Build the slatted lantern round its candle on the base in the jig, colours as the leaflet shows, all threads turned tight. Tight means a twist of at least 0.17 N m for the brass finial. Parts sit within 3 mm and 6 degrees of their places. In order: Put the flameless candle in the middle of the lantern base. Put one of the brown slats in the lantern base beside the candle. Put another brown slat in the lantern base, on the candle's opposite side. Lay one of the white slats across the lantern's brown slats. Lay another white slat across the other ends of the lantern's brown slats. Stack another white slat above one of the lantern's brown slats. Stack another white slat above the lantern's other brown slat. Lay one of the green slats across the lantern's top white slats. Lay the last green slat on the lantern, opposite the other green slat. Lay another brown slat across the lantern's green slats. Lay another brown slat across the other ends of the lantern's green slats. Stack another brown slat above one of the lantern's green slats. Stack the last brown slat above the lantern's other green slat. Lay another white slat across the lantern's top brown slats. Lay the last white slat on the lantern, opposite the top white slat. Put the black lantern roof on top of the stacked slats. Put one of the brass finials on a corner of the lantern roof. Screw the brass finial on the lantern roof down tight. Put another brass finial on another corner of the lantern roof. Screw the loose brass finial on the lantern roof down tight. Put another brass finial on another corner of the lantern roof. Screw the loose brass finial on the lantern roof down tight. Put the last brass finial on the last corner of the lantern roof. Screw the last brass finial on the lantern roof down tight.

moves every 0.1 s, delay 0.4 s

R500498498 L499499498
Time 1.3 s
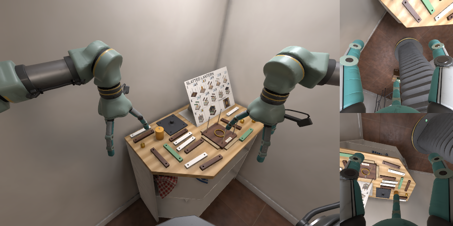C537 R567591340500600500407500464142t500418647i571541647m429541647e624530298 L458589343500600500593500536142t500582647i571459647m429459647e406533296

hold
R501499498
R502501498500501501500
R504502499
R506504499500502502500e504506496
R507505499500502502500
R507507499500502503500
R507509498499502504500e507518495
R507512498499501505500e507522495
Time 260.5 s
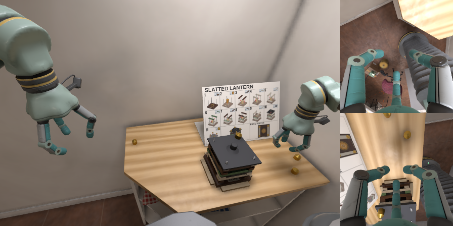C537 R613614353504600500454501411035t500474646i522513646m478513647e633550286 L434572322500600500593500536064t500540647i535480647m465480647e383522274

R527515505498457499500
R528516505498457499500
R528516505498458499500
R528516505498458499500
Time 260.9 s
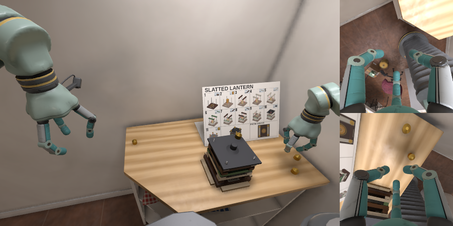C537 R624620355505600499506499400035t500474646i522513646m478513647e633550286 L434572322500600500593500536064t500540647i535480647m465480647e383522274

R527516505498458499500
R527515505498458499500
R525513505498462499500
R521511504498467500500
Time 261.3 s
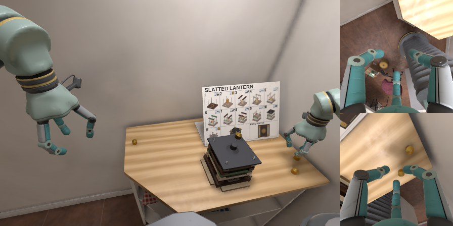C537 R636628358505600499562496422035t500474646i522513646m478513647e632552289 L434572322500600500593500536064t500540647i535480647m465480647e383522274

R516508502499475500500
R511506501499482500500
R506502500500489499500
hold
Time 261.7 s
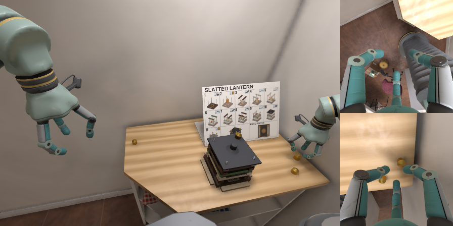C537 R645634360507600499593493463035t500474646i522513646m478513647e630555293 L434572322500600500593500536064t500540647i535480647m465480647e382522274

hold
hold
R498504499t500501500i498499500m503498499
R496509500t500505498i493496497m508495496
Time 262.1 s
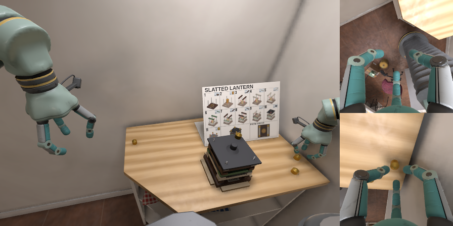C537 R649636361507600499598493483035t500474646i522513646m478513647e629557295 L434572322500600500593500536064t500540647i535480647m465480647e382522274

R496515500t500502500i498499500m503498499
R498516499t500506498i493496497m507496497
R500516498t500498501i503502502m496503502
R500513498
R499509499
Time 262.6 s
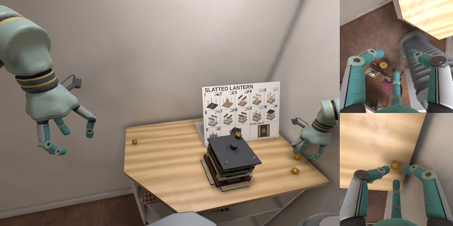C537 R649638361507600499598493484031t500476646i521512646m480511646e629558296 L434572322500600500593500536064t500540647i535480647m465480647e382522274

R499506499
hold
hold
hold
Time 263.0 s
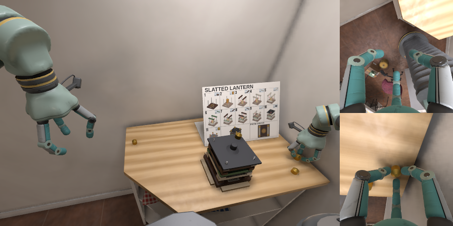C537 R649644361507600499598493484028t500477646i519511646m481511646e628560297 L434572322500600500593500536064t500540647i535480647m465480647e382522274

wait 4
R500498498
hold
hold
Rt500507500i495497500m504498500
Rt500509500
Rt500504500i495497500m504498500
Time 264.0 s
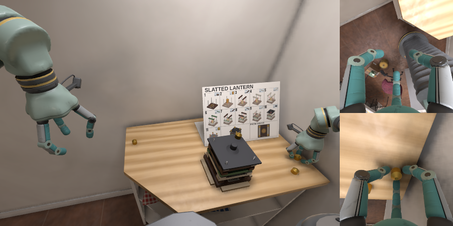C537 R649646361507600500598493484033t500476646i521512647m479512646e628561298 L434572322500600500593500536064t500540647i535480647m465480647e383522274

Rt500504500i495497500m504497500
Rt500499500i499499499m504497500
Rt500501500i498499499m501499500
Rt500504498i494496496m504498497
Rt500508497i489494495m508496496
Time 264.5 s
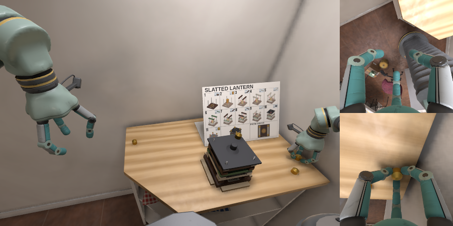C537 R649646361507600499598493484024t500482646i518510647m482511646e628561298 L434572322500600500593500536064t500540647i535480647m465480647e383522274

R497491498t500508496i489494495m509495495
R495478497500498500500t500507497
R483468493499490501500
R464465487498477501500
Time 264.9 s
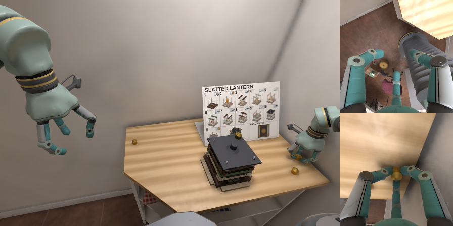C537 R649646361507600499598493484022t500481647i517509647m484509647e628561298 L434572322500600500593500536064t500540647i535480647m465480647e383522274

R448467482498467502500
R440468480498462502500
R439470479498460502500e507490483
R439471479498460502500e504493487
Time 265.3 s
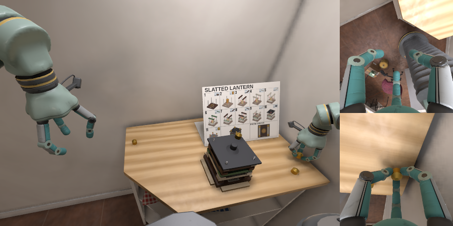C537 R647640360507600499599493488019t500483646i516509646m484509646e629558295 L434572322500600500593500536064t500540647i535480647m465480647e382522274

R439471479499460503500
R439471478498461503500
R439471478498461502500
R439471479499461502500
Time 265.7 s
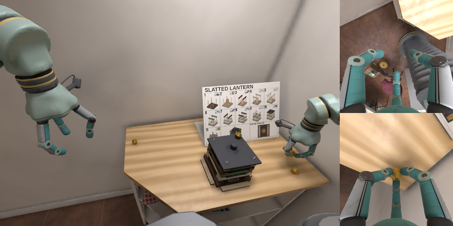C537 R626629354505600500594495533019t500483646i515509646m484509646e633550287 L434572322500600500593500536064t500540647i535480647m465480647e383522274

R442473480499463502500
R449476482499467502500
R459480485499473502500
R469484489500480502500i491494496m509497496
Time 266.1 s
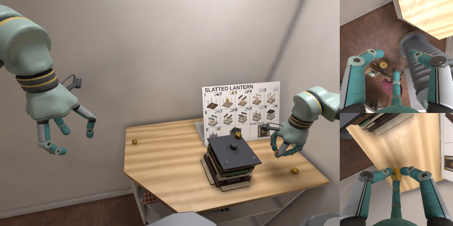C537 R607620347503600500571498571019t500483646i515509646m484509646e633548284 L434572322500600500593500536064t500540647i535480647m465480647e383522274

R479489492500487501500
hold
hold
hold
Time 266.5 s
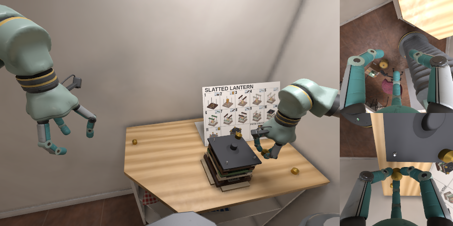C537 R585610340501600500528499596019t500483646i515509646m484509646e632550288 L434572322500600500593500536064t500540647i535480647m465480647e383522274

hold
hold
hold
R499499499
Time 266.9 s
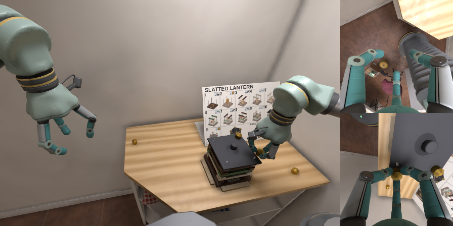C537 R580607338500600500516500599019t500483646i516509647m485509646e631551291 L434572322500600500593500536064t500540647i535480647m465480647e383522274

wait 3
R498499498
R496499497501500500500
R494500497502500500500
R494500496i490495495m508495496
R494501496502500499500
R494501496502500499500
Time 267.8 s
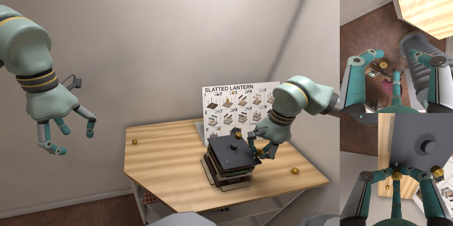C537 R579608338500600500517500599019t500483646i516509647m485509646e631551291 L434572322500600500593500536064t500540647i535480647m465480647e383522274

R495500497
R497499498501500500500
R498500498
R499503498
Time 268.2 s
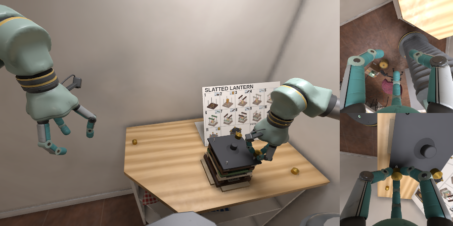C537 R577608338501600503517497599019t500483646i516509646m484509646e631551291 L434572322500600500593500536064t500540647i535480647m465480647e383522274

R500504498
R500505499
R500505499
R499505499
